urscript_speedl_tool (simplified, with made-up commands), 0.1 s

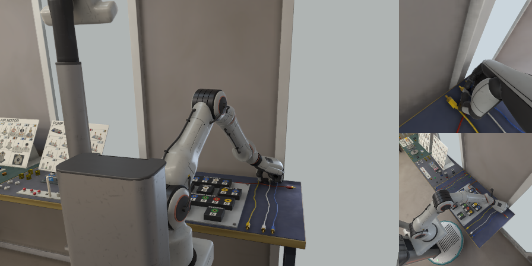R 346 625 1359, 11 93 35, 98 -16 12, 2, tips 24 50 155, 25 85 157, 9 62 106, -14 57 94, -30 56 85. Base. Camera 1477, -1 26 97, 100 2 0

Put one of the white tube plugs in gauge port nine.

speedl(in_tool([0.000, 0.000, 0.000, 0.06, 0.01, 0.02]), a=5)
rq_move(255)
set_thumb([0.000, 0.015, 0.001])
set_index([0.000, 0.000, 0.000])
set_middle([0.000, 0.000, 0.000])
set_ring([0.000, 0.000, 0.000])
set_little([0.000, 0.000, 0.000])
set_base([0.000, 0.000, 0.00])
